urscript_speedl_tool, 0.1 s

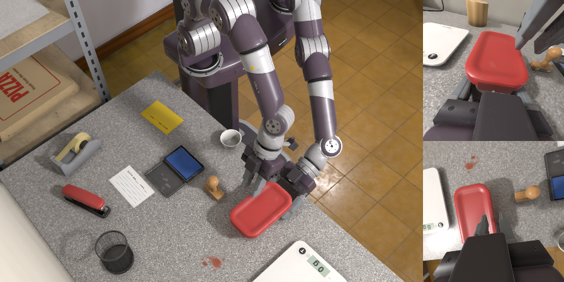R 40 1137 650, -29 91 -29, -66 3 75, 26. L 101 1215 638, -71 34 -62, -66 0 75, 77. Camera 1233, -5 82 58, 100 6 0

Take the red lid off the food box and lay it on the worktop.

speedl(in_tool([-0.003, -0.011, 0.041, 0.00, 0.00, 0.00]), a=5) # right
rq_move(183) # right
speedl(in_tool([0.000, 0.000, 0.000, -0.02, -0.01, -0.01]), a=5) # left
rq_move(73) # left
